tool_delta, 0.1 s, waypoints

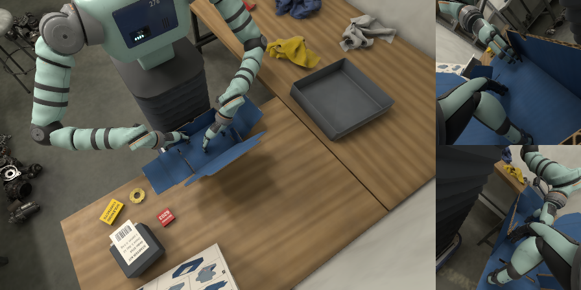R -215 843 433, -1 100 4, 91 -1 42, 71, tips 13 -2 104, 18 81 105, 4 81 105. L -67 857 448, 5 100 -8, 75 2 66, 81, tips 13 10 102, 18 -90 104, 4 -90 105. Base. Camera 1710, -6 89 45, 100 6 0

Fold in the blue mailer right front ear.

R499500500500500500499t500500500i500500500m500500500 L500502510499501500492t501495501i500501500m501510503 B500500500
